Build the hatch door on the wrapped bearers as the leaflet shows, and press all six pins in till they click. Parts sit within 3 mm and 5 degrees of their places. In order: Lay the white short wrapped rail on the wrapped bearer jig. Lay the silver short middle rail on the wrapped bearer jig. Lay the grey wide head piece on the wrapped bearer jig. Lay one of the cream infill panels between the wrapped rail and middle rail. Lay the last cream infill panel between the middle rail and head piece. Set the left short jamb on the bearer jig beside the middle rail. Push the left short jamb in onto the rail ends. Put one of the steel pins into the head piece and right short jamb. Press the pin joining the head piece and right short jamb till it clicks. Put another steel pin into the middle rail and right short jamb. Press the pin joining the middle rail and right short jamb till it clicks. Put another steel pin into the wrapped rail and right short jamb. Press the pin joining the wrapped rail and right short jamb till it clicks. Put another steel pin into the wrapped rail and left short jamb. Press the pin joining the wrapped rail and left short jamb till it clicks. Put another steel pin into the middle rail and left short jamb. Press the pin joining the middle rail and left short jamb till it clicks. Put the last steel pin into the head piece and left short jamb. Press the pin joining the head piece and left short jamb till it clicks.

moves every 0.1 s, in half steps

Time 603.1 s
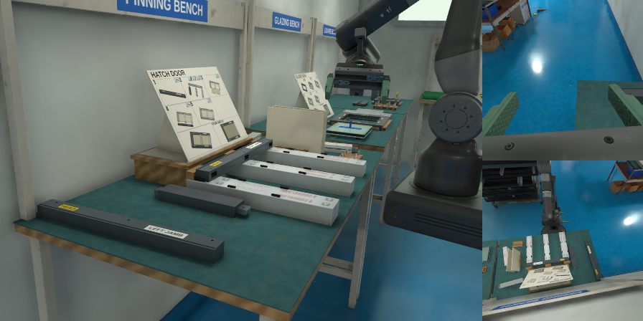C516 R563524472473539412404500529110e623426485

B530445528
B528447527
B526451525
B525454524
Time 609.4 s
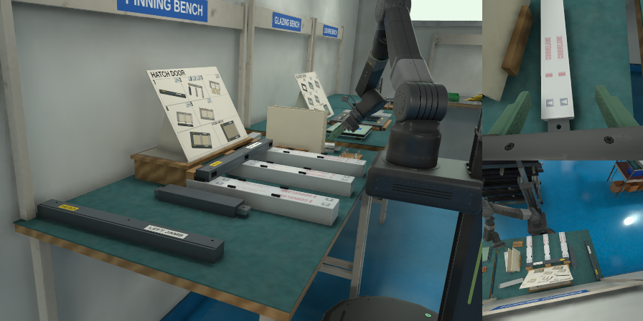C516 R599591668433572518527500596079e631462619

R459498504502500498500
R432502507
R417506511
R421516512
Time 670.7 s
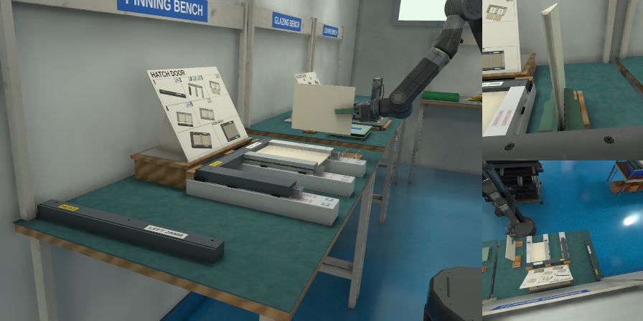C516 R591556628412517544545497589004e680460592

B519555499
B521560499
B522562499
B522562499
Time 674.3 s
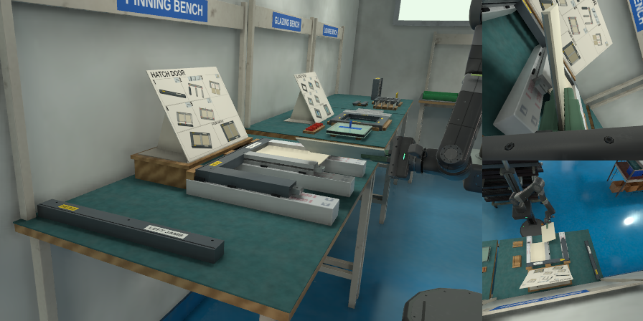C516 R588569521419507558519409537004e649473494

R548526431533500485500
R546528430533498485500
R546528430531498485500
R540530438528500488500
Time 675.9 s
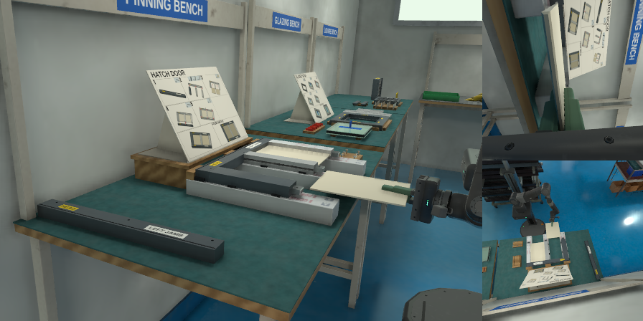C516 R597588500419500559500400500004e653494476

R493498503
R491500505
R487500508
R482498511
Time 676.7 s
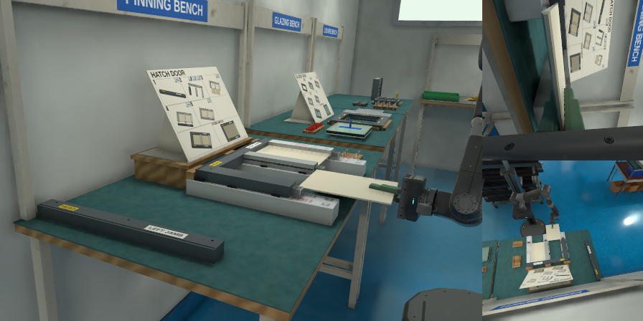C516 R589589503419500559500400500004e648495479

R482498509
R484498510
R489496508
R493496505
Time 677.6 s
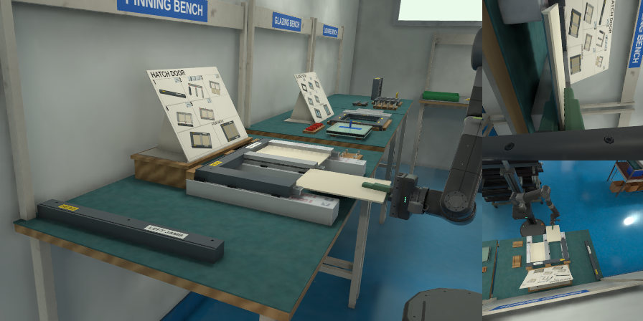C516 R585589505419500559500400500004e645495481

R482500511
R473500516
R464498521
R455498525
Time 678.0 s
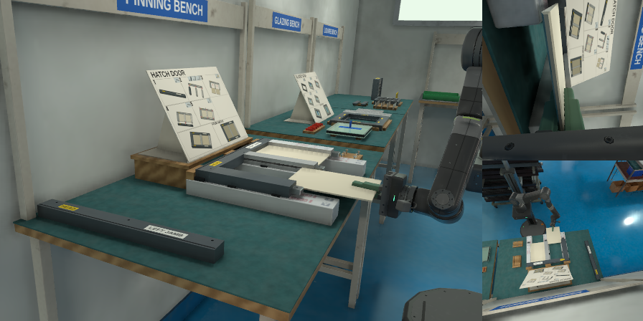C516 R578589509419500559500400500004e642496485

R447498530
R442498531
R440498533
R438498533
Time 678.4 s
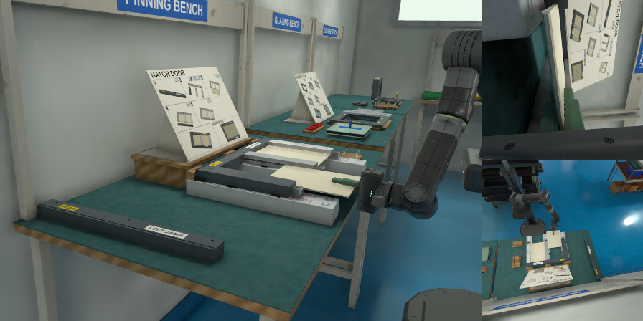C516 R565589515419500559500400500004e635497492

R438498533
R438498533
R438498533
R438498533
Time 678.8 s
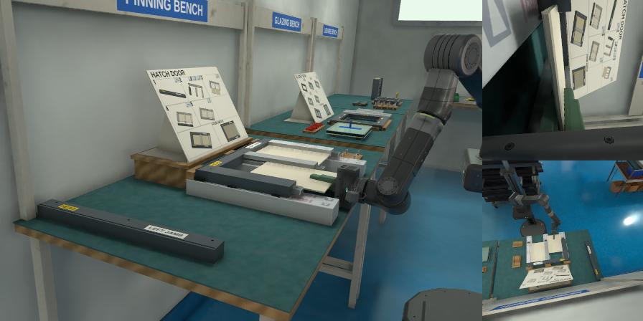C516 R551589522419500559500400500004e628499499

R438498533
R442498533
R449500528
R458500524
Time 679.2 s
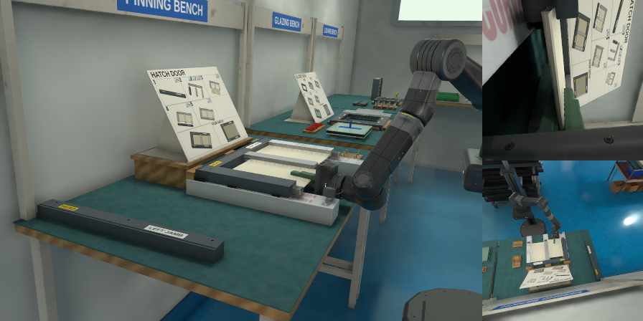C516 R538589528419500559500400500004e623502506

R469500515
R480500511
R491500507
R495500505
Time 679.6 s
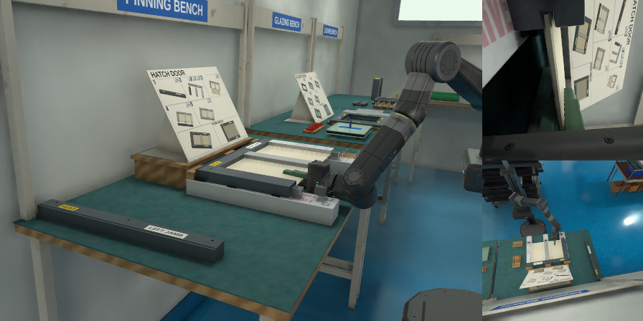C516 R534589530419500559500400500004e621504509

hold
hold
R497500504500500500518
hold
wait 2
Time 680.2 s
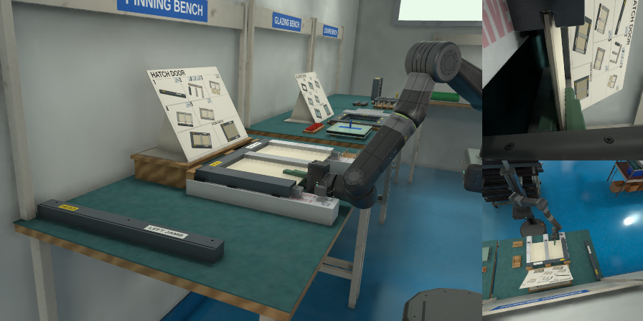C516 R534589530419500559500400500017e621504509

hold
R504496501
R511496498
R519496493
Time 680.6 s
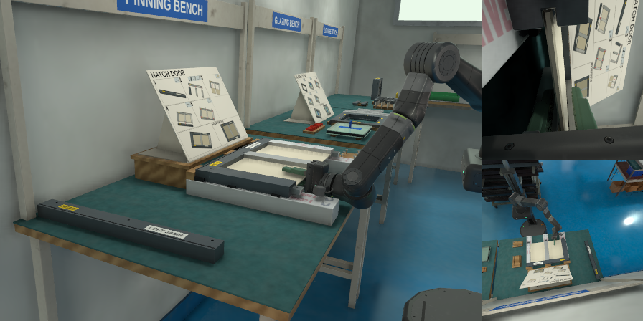C516 R534589531419500559500400500022e621504509

R535498483
R555498474
R568496466
R574494465
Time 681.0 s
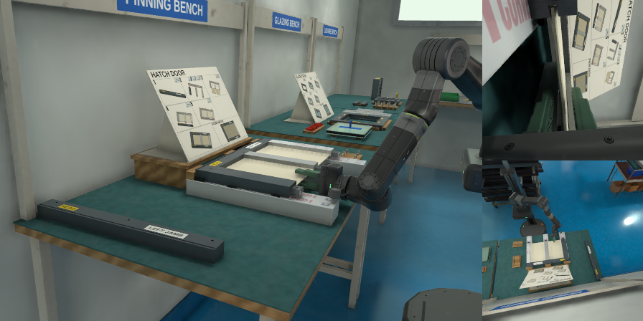C516 R544589525419500559500400500022e625501504

R570478469
R559448473
R544420481500500502540
R526402488500500500540
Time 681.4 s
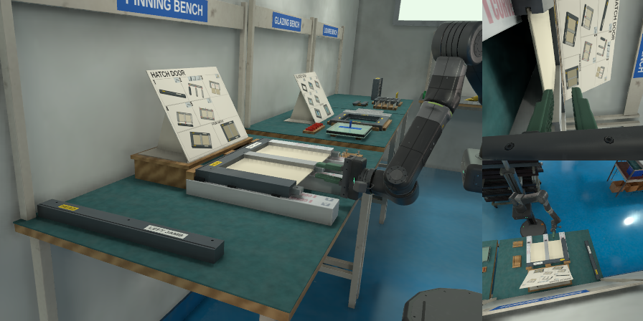C516 R557579519419500558500400500022e633490499

R515408494500502500540
R506430499500502500540
R502460502500500500531
R500482502
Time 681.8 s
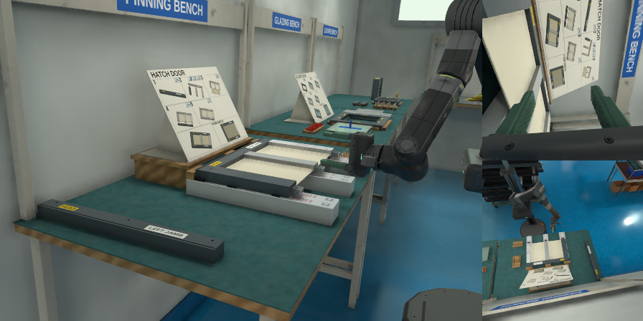C516 R559564519419500559500400500078e639477502

hold
R502498500
hold
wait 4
R500500502
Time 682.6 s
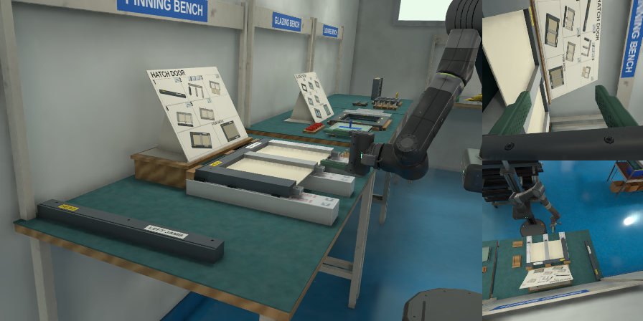C516 R558564518419500559500400500079e639477502

hold
hold
hold
B501502500
B505508500
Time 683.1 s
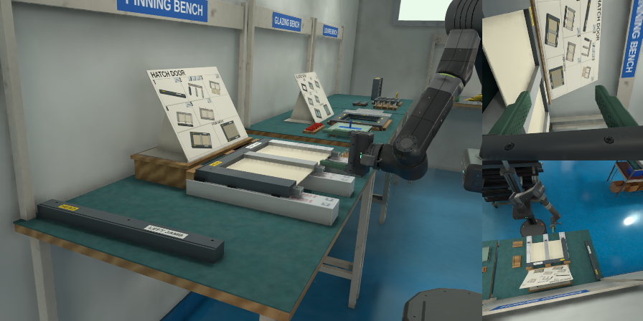C516 R558564519419500559500400500079e639477502

B511516500
B517525501
B522534501
B527541501
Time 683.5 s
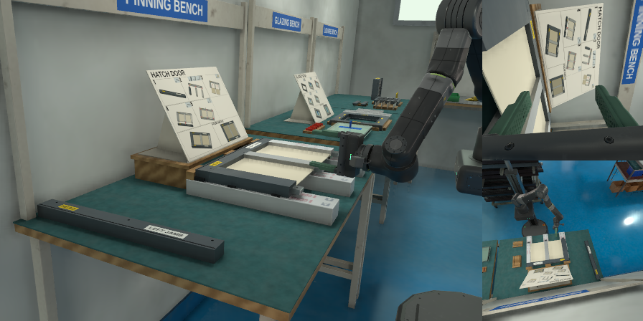C516 R548564512419500558500400500079e628477496

B530546501
B533550501
B536554501
B537557502
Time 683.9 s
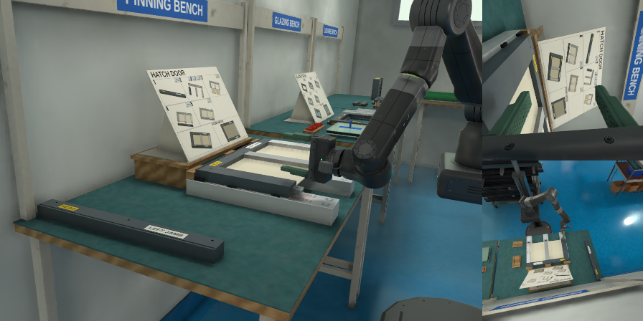C516 R529564501419500558500400500079e606477483

B537557502
B537556501
B535553501
B533550501
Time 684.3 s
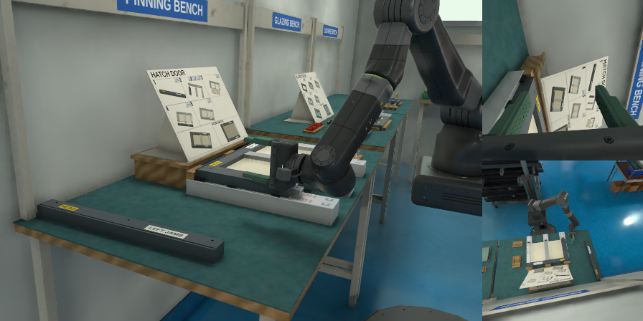C516 R500564483418500558500400500079e582477468

B530545501
B526539501
B521532501
B515524501
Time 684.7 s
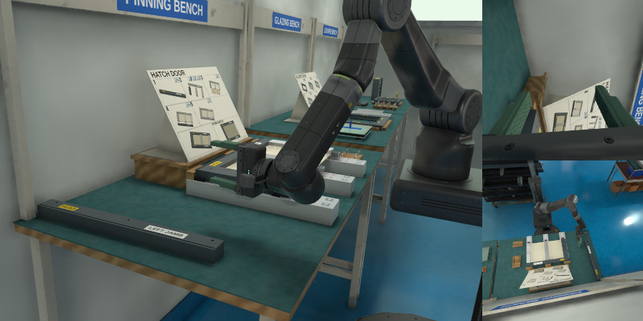C516 R483564472418500558500400500079e564477457

B510515500
B504506500
hold
hold
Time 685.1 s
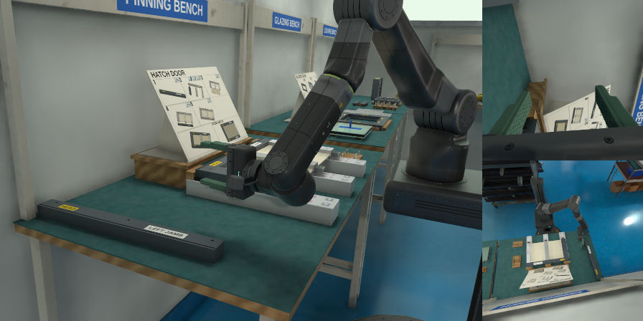C516 R479564470418500558500400500079e560477455

hold
hold
hold
hold
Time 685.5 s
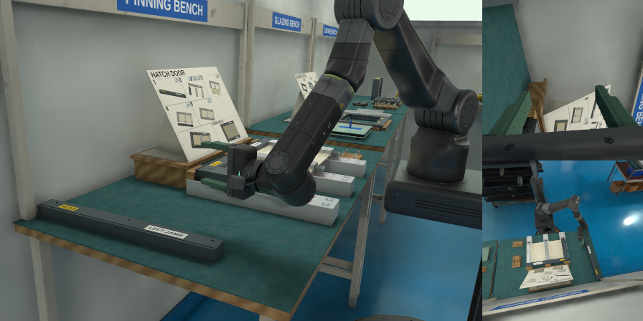C516 R479564470418500558500400500079e560477455

R498502500496502501500
R492506499488504502500
R485510495479506503500
R479514493471508505500
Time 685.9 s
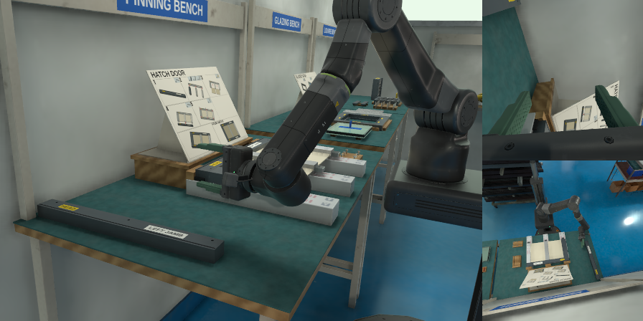C516 R476566469420505560502401511079e559478455

R475520492465508504500
R473520492465510504500
R471520491465510504500
R471522489463510504500
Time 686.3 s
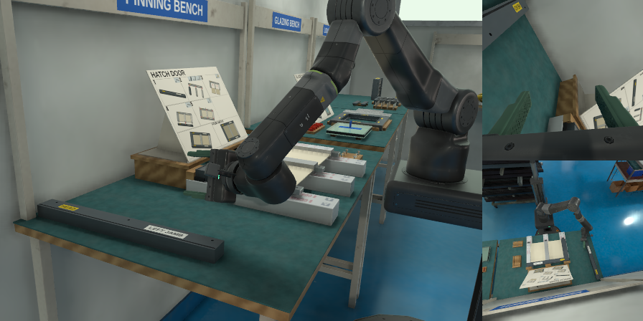C516 R471570467424517563507406534079e557479457

R471520489463510506500
R471520489463508506500
R471520489463508504500
R471520489463510504500
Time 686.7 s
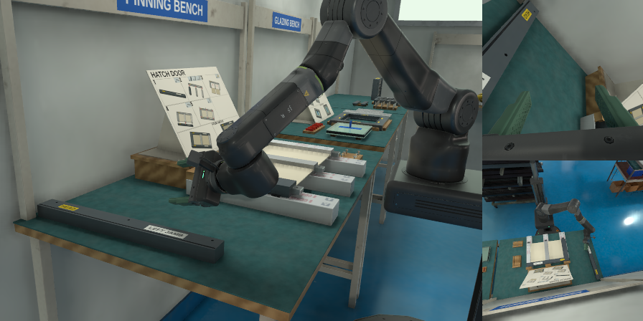C516 R463576464428533561514421560079e554481459

R474520488465510504500
R474520488465510504500
R472520487463508506500
R472520487463508506500
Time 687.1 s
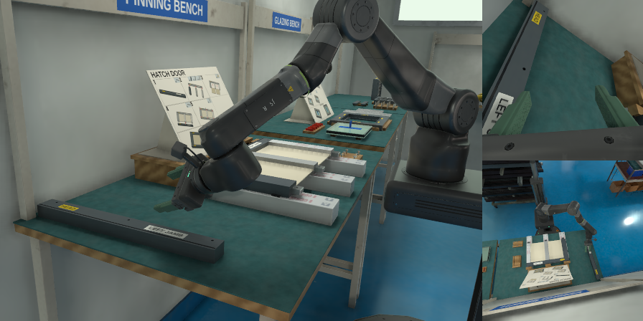C516 R457581461431546555522441578079e551483462

R472520487463510504500
R472518487463510504500
R472518485465510504500
R472518485465510506500
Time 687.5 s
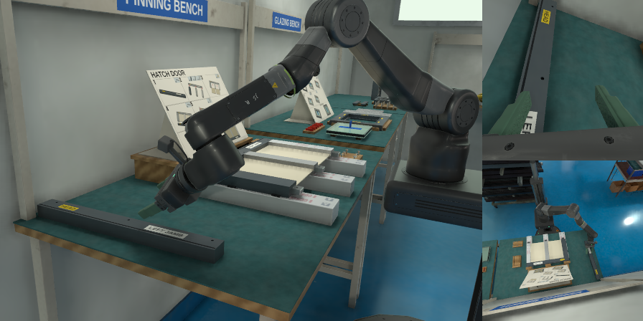C516 R450586458433558547531464588079e548485466

R472520485463508506500
R472518485463508506500
R472516485465510504500
R474516486467508503500
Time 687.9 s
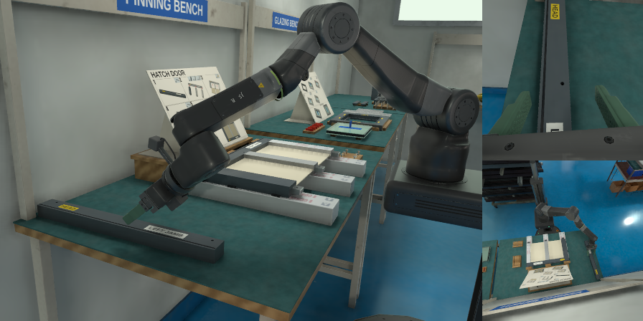C516 R443590455434566535538490592079e545488470

R481510491475506504500
R489504494485504504500
hold
R500500500496500499500
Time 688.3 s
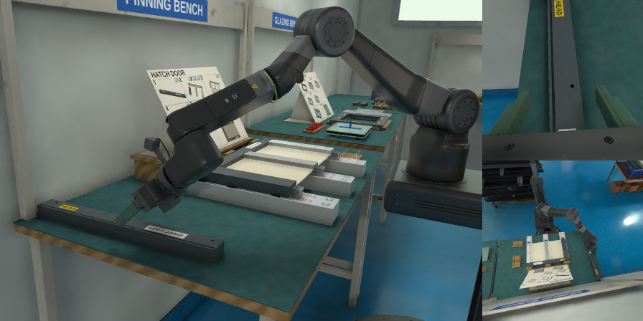C516 R441591453434568530541499591079e543490472

R504498503498500500500
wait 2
R502498500
hold
R500500502
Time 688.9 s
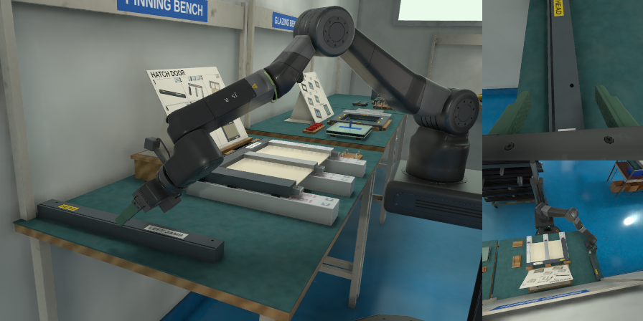C516 R441591454434569530541500591079e543490472

R495504503
R489514508
R482524511
R475528514
